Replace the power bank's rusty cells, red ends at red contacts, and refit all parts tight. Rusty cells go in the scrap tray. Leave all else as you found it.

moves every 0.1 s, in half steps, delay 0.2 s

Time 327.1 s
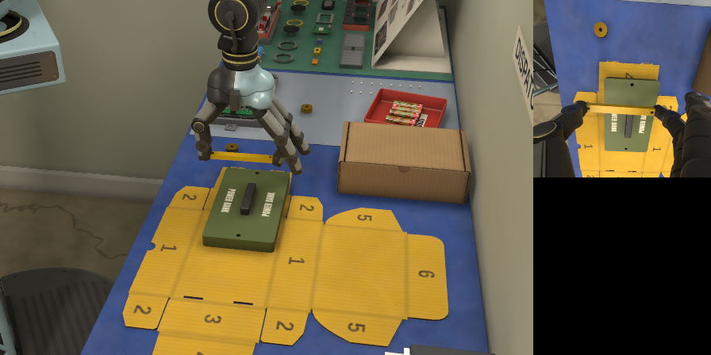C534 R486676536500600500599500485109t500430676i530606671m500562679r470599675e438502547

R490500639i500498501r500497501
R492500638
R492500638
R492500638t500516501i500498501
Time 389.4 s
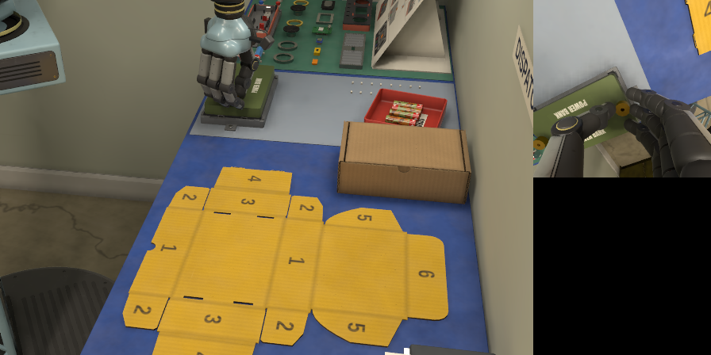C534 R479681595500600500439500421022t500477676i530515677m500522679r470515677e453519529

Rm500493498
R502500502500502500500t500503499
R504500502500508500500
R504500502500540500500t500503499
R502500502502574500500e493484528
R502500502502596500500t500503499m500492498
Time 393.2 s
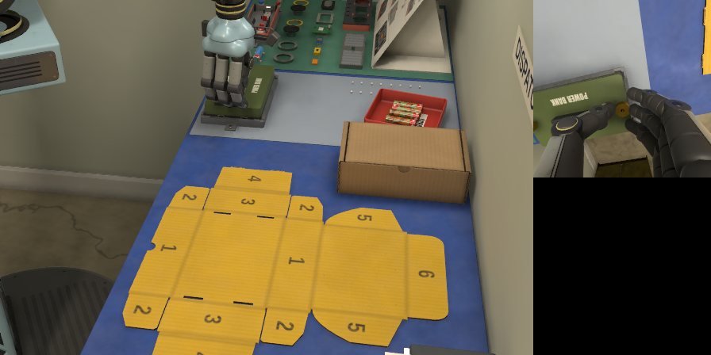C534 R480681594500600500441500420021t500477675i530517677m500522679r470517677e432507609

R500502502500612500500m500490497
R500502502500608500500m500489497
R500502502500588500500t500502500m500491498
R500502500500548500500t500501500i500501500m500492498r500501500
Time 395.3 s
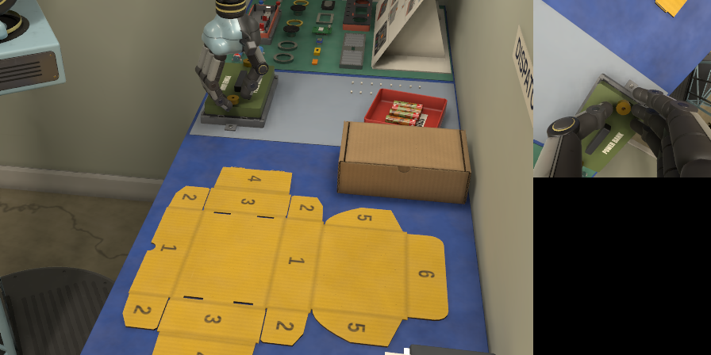C534 R480680594500600500417500444031t500472676i530526678m500526678r470526678e430507612

R500500500500384500500
R500500500500384500500
R500500500500384500500
R500500500500384500500
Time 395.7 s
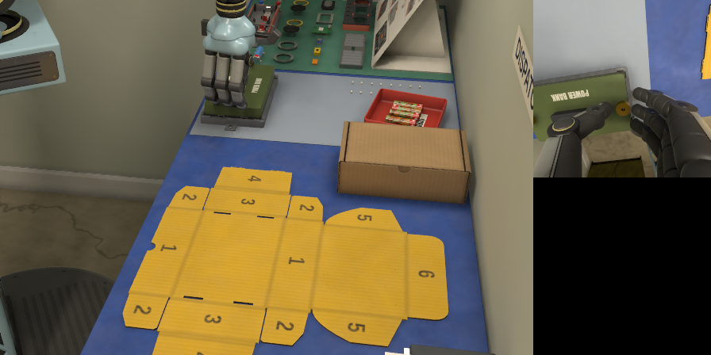C534 R480680594500600500484500401031t500472676i530526678m500526678r470526678e433505602

R500500500500384500500
R500500500500384500500
R500500500500384500500
R498500498500384500500
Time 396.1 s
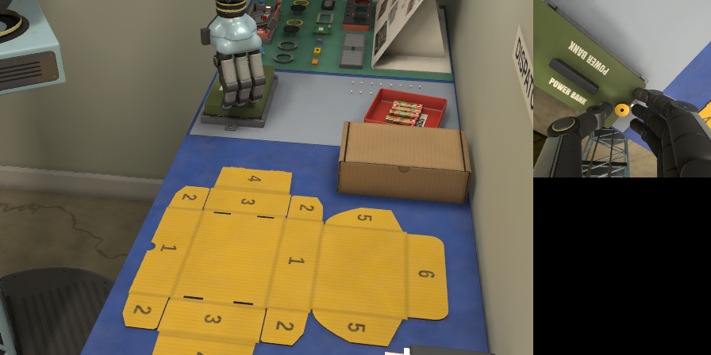C534 R480680595500600499560500420031t500472676i530526678m500526678r470526678e436503593

R500500498500384500500
R500500500500384500500
R500500500500384502500e515500443
R498500500500384502500
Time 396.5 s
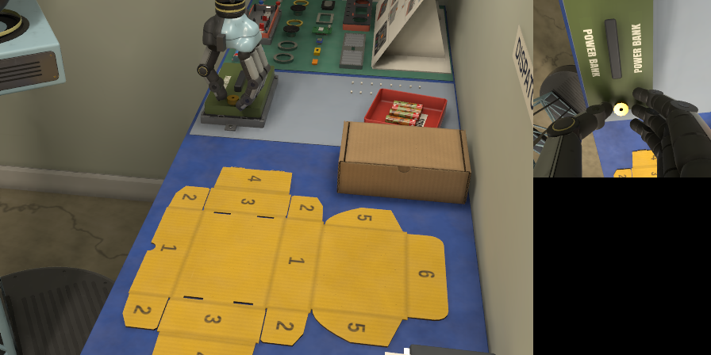C534 R480680594500600499599499489031t500472676i530526678m500526678r470526678e438503584

R500500498500384500500
R500500500500384500500
R500500500500384500500
R500500500500384500500
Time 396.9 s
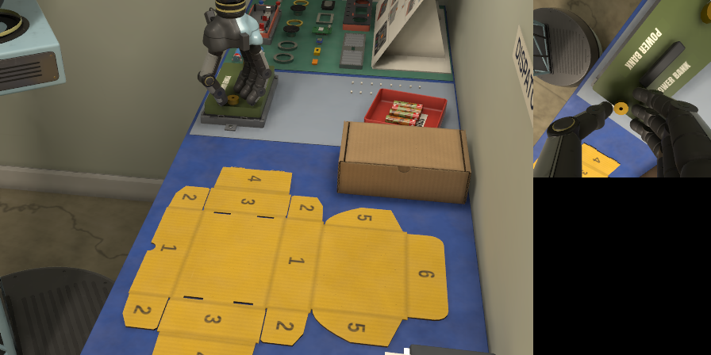C534 R480680595500600500576500565031t500472676i530526678m500526678r470526678e441503574

R500502500500384500500
R500502500500384502500
R500502500500384502500
R500500498500384500500
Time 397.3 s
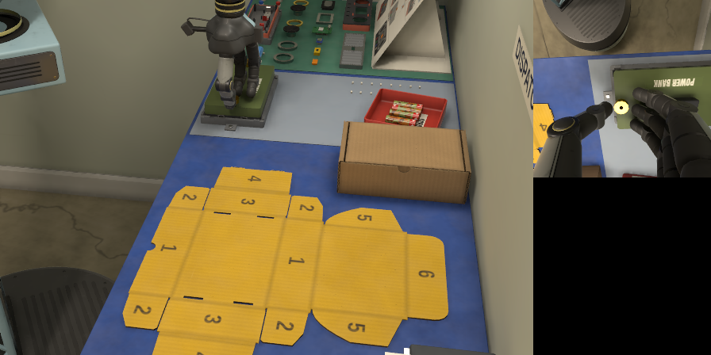C534 R479680595500600500505500600031t500472676i530526678m500526678r470526678e444505564

R498500500500384500500
R500500500500384500500
R502500500500388500500
R500502500500390500500
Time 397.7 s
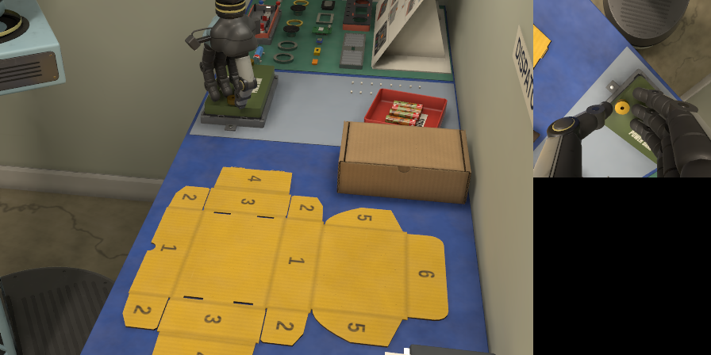C534 R479680595500600500431500572031t500472676i530526678m500526678r470526678e447508552

R498502500500392500500e517526443
R500502500500394500500
R500502500500396500500
R500502502500398500500
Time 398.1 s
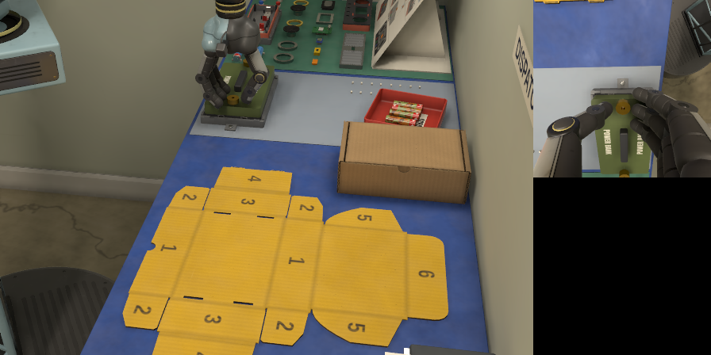C534 R479681595500600500400500504031t500472676i530526678m500526678r470526678e450513541

R500502500500400500500e514530449
R500502498500404500500
R500502500500426500500
R498502502500462500500
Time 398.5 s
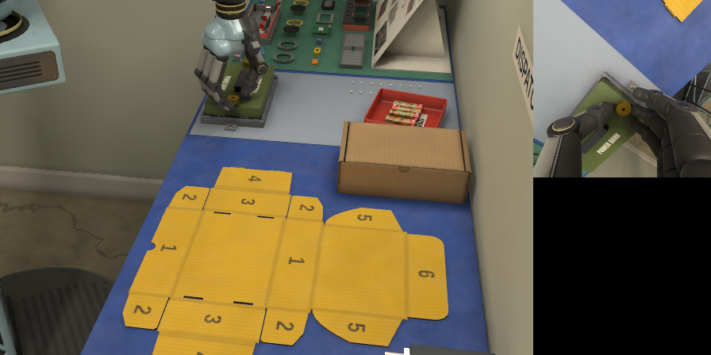C534 R480681595500600500421500438031t500472676i530526678m500526678r470526678e453519531

hold
hold
hold
R500500500500502500500t500503500i500498500m500498500r500498500
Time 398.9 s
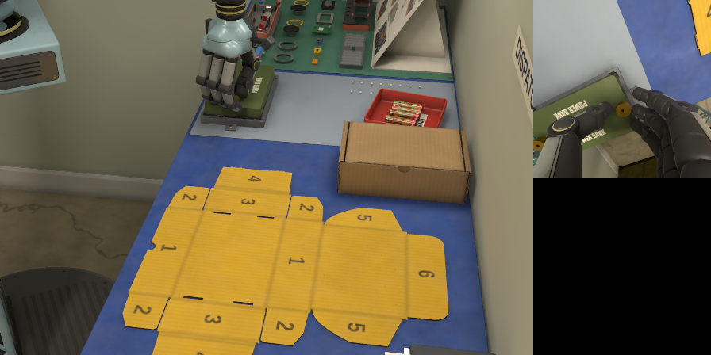C534 R479681595500600500439500421031t500472676i530526678m500526678r470526678e454520529

R500500500500504500500t500505500i500495500m500495500r500495500
R498500500500506500500t500505500i500495500
R498498500500512500500t500504500i500495500m500499500r500495500
R500498500500540500500t500504498i500499499m500498499r500499499e495490514
R500500500500572500500t500509496i500497498m500495498r500497498
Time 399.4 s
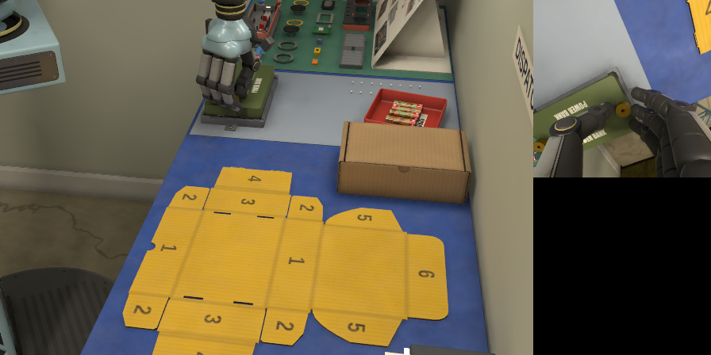C534 R479681595500600500437500423024t500476676i530522678m500524678r470522678e454520530

R500500500500594500500t500510496i500497498m500494498r500497498
R500498500500600500500t500511496i500496499m500493498r500496499
R500498498500602498500t500514494i500495498m500491497r500495498e486474547
R500498500500602498500r500496499
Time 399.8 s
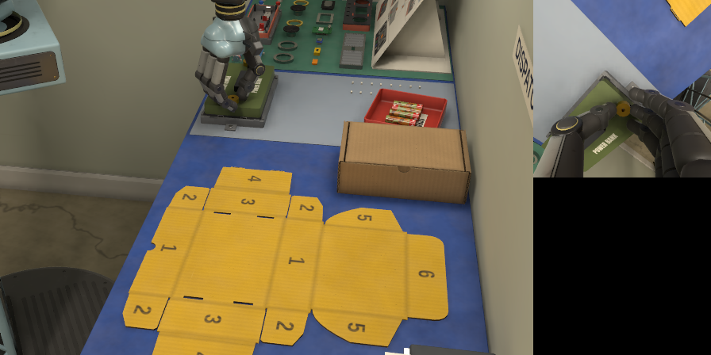C534 R479681595500600500407500463020t500480674i530518676m500523678r470519676e452515537

R498498500500602500500t500514495i500495499m500488497r500495499
R498498500500604500500r500497500
R498498500502606500500t500512496i500498500
R498498502500610500500t500511496
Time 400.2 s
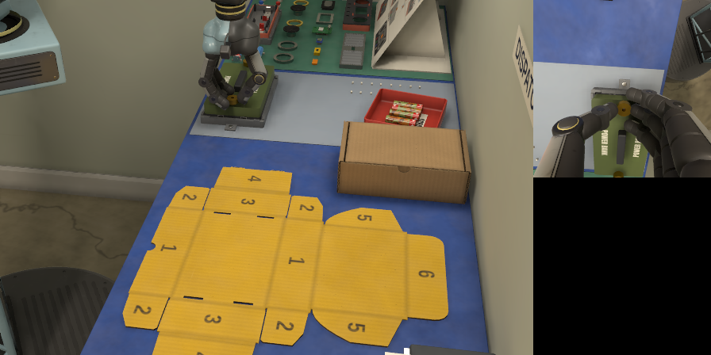C534 R480681594500600500405500532019t500481674i530513675m500523678r470514675e449511547

R498500504500614500500t500509497i500501501m500490497r500501501
R498500504500616500500t500506498i500503501m500492498r500503501
R498498504500616500500t500504499i500504502m500493499r500504502
R500498504500616500500t500503499i500504501m500495498r500504501
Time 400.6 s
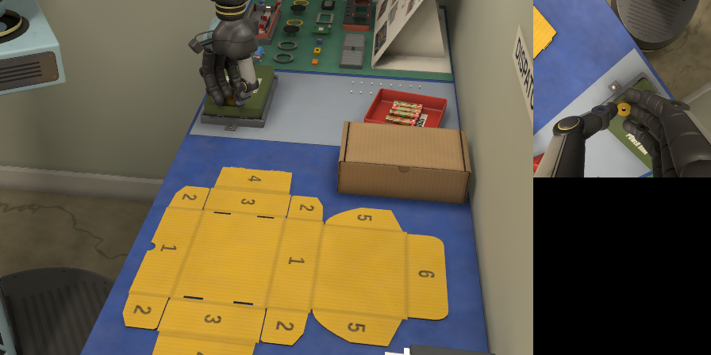C534 R479681594500600500454500589019t500481675i530513675m500523678r470513676e446507558

R500500504500618500500t500502499i500503501m500495498r500504501
R500500504500618498500i500503501m500496499r500503501
R500500502500618498500
R500500502502616500500t500506498i500500501m500496499r500499500
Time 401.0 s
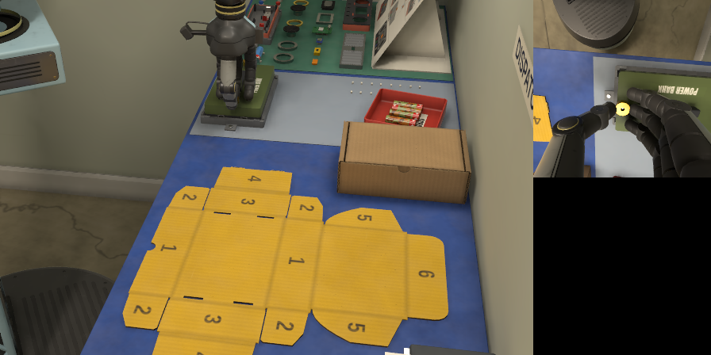C534 R479681594500600500533500594020t500478676i530517677m500522678r470517677e443505569

R500500502502616500500t500508498i500498500m500496499
R502500502500616500500
R502500504500618500500t500507498i500499499
R502500504500618500500t500505499i500501500m500497499r500501500
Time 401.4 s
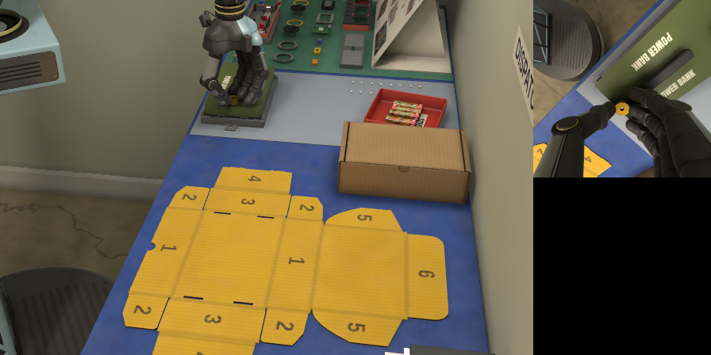C534 R479681594500600500591500541020t500478676i530517678m500521678r470518677e441504579

R502500502500618500500t500504499
R502502502500616500500t500503499i500502500m500498499
R502502502500616500500i500502500r500501500
R502500502500618500500
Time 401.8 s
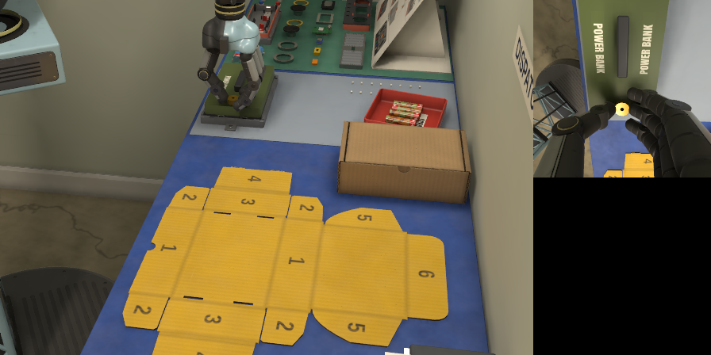C534 R479681594500600500592500461020t500477676i530517677m500521678r470518677e438504588

R502500502500618500500t500505498
R502502502500616500500t500507498i500499500m500497499r500499500
R502502500500616500500t500508498i500498500m500495499r500498500
R502502500500618500500t500508497i500497499e488508547
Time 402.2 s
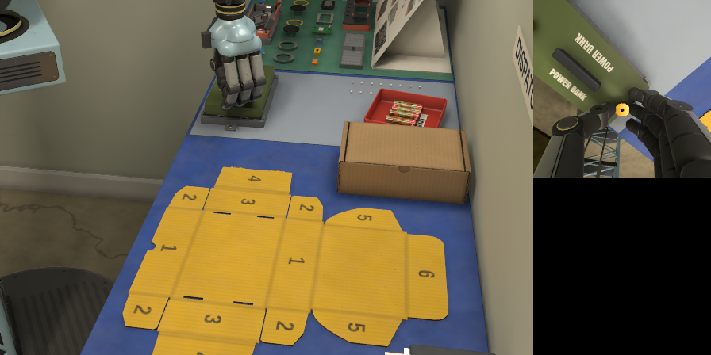C534 R479681594500600500535500407021t500478676i530519677m500522678r470519677e436504597

R502500500500618500500t500507498
R500500498500618500500t500504499i500499500r500501500
R500502500500616500500t500503499i500501501m500496499
R500502500500614500500t500502500i500502501
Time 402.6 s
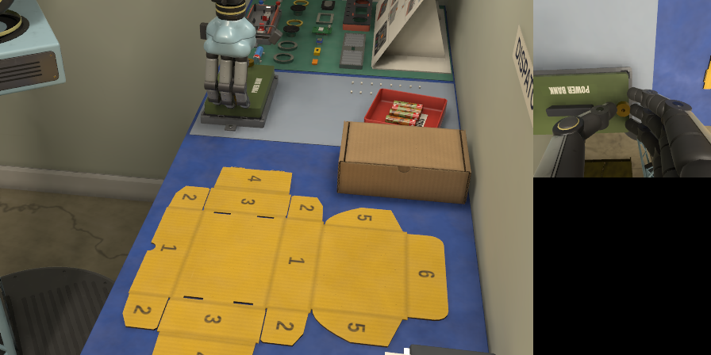C534 R480681594500600500456500410020t500479676i530516677m500523679r470517677e433506606

R500502500500612502500t500501500i500502501r500502501
R500502500500610502500m500496499
R500502502498608500500t500500499i500502500m500497499
R500500502498586500500r500501500
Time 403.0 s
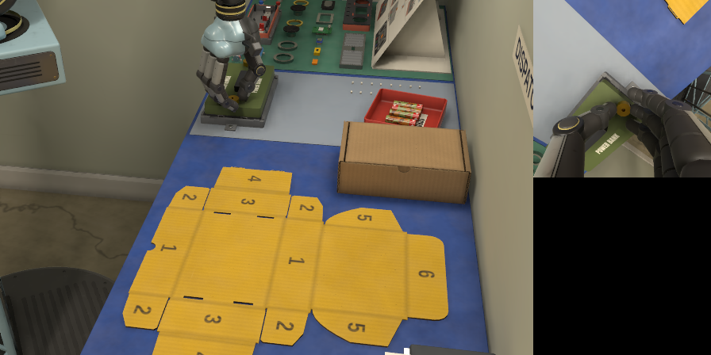C534 R480681594500600501405500468021t500479676i530518678m500523679r470519678e430510618

R498502502500546500500
R500502500t500502500m500496499
Rt500505499i500498500m500495499r500499500
Rt500508498i500497499m500493498r500497499
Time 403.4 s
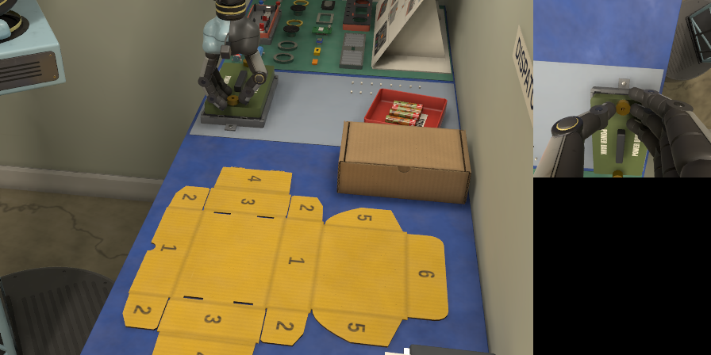C534 R480681594500600500401500516022t500478676i530519678m500523678r470520678e428512624

Rt500507498m500494498
R500498498500498500500t500502500i500501500m500498500r500500499
R500498498500496500500t500498500i500503501m500501500r500502501
R498496498500496500500r500503501
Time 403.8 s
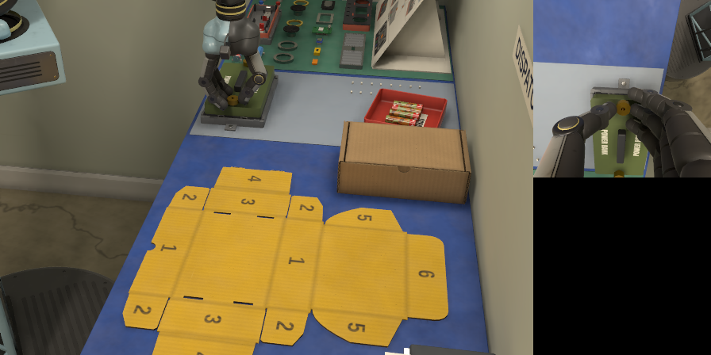C534 R480681594500600500401500516021t500479676i530517677m500523679r470517677e428512624

R500496498500488500500t500498500i500503501m500501500r500503501
R500496498500456500500t500498500i500503500m500501500r500503500
R500498500500418500500t500496500i500504500m500503500r500504500
R500498500500394500500t500495500i500505500r500505500
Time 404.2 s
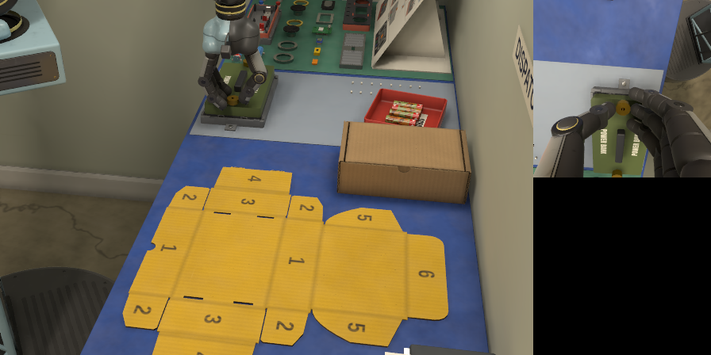C534 R480681594500600500400500509024t500477676i530520678m500525679r470520678e428511622

R500496500500388500500m500501499
R500496500500386500500i500503500r500503500
R500498500500386498500
R500500500500386500500
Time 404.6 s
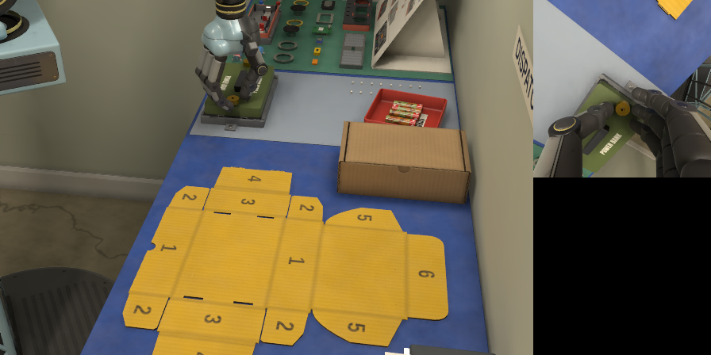C534 R480680594500600500419500441031t500472676i530525678m500527678r470525678e431507612

R500500500500386500500
R500500500500386500500
R500500500500386500500
R498500500500388500500
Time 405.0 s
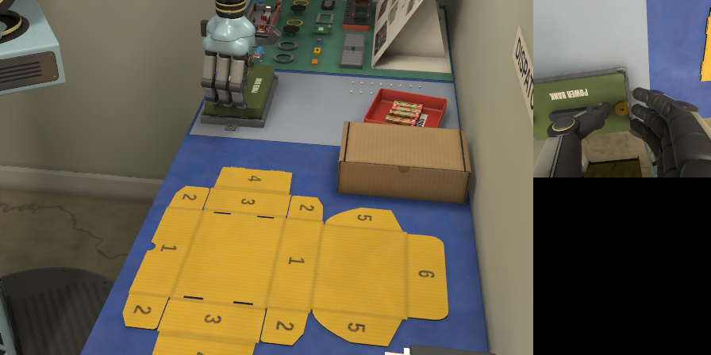C534 R480680594500600500486500401031t500472676i530526678m500526678r470526678e433505601

R500500500500388500500
R500500500500388500500
R500500500500386500500e518496445
R500500500500386500500
